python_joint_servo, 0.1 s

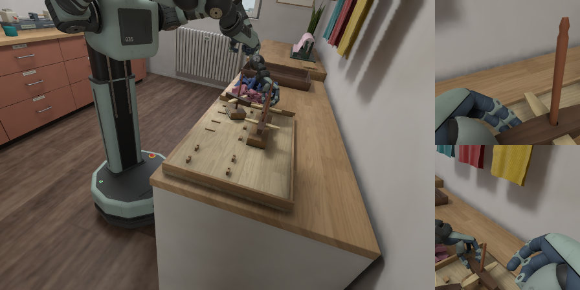R joints 123 7 41 61 -14 -46 -5, 586 73 1111, -37 47 -80, 75 66 4, 18, tips 14 18 91, 14 61 92, 5 36 62, -8 34 55. L joints 121 37 6 89 -18 5 5, 628 290 897, 25 -61 -75, -92 -40 2, 19, tips 11 -22 105, 21 -53 106, 5 -53 105, -8 -37 47. Torso joints 710. Base. Camera 968 -562 1255, -46 69 -57, 77 62 12
right.servo_j([2.143, 0.124, 0.710, 1.057, -0.253, -0.798, -0.095])
right.gripper.move(0.018)
right.move_thumb(0.014, 0.018, 0.091)
right.move_index(0.014, 0.061, 0.092)
right.move_middle(0.005, 0.036, 0.062)
right.move_ring(-0.008, 0.034, 0.055)
left.servo_j([2.111, 0.641, 0.103, 1.545, -0.309, 0.090, 0.084])
left.gripper.move(0.019)
left.move_thumb(0.011, -0.022, 0.105)
left.move_index(0.021, -0.053, 0.106)
left.move_middle(0.005, -0.053, 0.105)
left.move_ring(-0.008, -0.037, 0.047)
torso.move(0.710)
base.move(0.000, 0.000, 0.000)

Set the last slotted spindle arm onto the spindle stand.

right.move_thumb(0.014, 0.017, 0.091)
left.servo_j([2.101, 0.641, 0.105, 1.542, -0.313, 0.095, 0.083])
left.gripper.move(0.004)
left.move_thumb(0.014, -0.031, 0.103)
left.move_index(0.020, -0.047, 0.104)
left.move_middle(0.005, -0.051, 0.104)
left.move_ring(-0.008, -0.036, 0.048)
